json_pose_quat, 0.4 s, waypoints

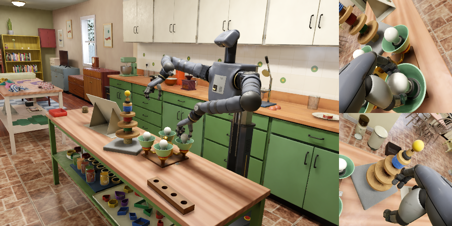R 498 -188 331, 0 0 -100, 99 -10 0, 55, tips 14 12 124, 24 82 125, 6 82 125, -10 40 66, -22 39 60. L 405 90 141, 0 0 -100, -46 89 0, 41, tips 16 -18 124, 24 -74 126, 6 -74 125, -9 -40 61, -21 -40 55. Base. Camera 1110 1330 663, -42 -87 -26, -90 43 3
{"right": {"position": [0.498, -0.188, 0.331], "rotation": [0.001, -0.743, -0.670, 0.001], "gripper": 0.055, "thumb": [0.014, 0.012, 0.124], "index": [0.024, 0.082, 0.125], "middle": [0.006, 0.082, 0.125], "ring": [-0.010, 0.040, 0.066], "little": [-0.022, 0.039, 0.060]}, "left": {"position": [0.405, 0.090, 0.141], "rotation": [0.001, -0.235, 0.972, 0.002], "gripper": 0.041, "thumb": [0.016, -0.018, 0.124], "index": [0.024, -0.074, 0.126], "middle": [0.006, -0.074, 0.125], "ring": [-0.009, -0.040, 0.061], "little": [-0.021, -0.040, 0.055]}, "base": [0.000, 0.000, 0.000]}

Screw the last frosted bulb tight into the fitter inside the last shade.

{"right": {"position": [0.497, -0.188, 0.331], "middle": [0.006, 0.081, 0.125], "little": [-0.021, 0.039, 0.060]}, "left": {"position": [0.406, 0.090, 0.141], "rotation": [0.003, 0.021, 1.000, 0.002], "gripper": 0.026, "thumb": [0.016, -0.027, 0.123], "index": [0.023, -0.067, 0.125], "middle": [0.006, -0.069, 0.124], "ring": [-0.010, -0.041, 0.058], "little": [-0.021, -0.040, 0.053]}}
